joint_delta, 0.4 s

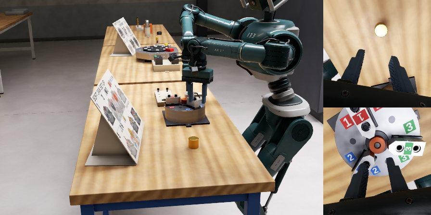R joints 112 16 -110 106 -73 71 99, 383 -12 154, 0 0 -100, -26 -97 0, 32. L joints 115 67 -109 115 100 -90 106, 400 308 197, 1 1 -100, 87 -50 0, 42. Torso joints 372. Base. Camera 672 1836 692, -8 -94 -32, -100 9 -2

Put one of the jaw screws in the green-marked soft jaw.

R503685451575453506395500 L500499500500500500500500 B500500500
